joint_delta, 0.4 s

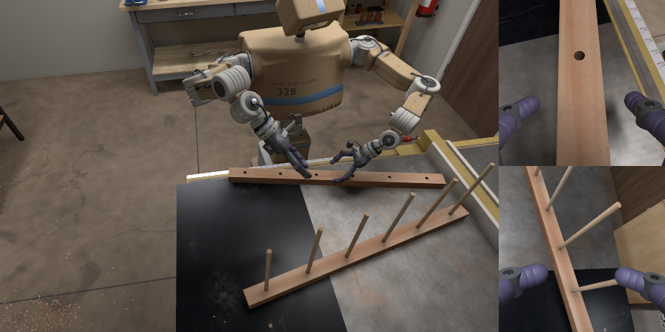R joints 113 30 -74 60 -72 15 134, 598 -172 348, 51 58 -63, 85 -24 47, 55, tips 0 -36 135, 0 36 136. L joints 84 26 -85 84 -62 24 135, 397 48 62, -20 -64 -74, -96 29 0, 76, tips 0 47 146, 0 -46 146. Torso joints 491. Base. Camera 1092 -436 987, -65 14 -75, 23 97 -2

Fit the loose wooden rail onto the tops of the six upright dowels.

R500500500500500500500501t500499501i500500500 L461486481465526478465493t500498500i500505495 B500500500
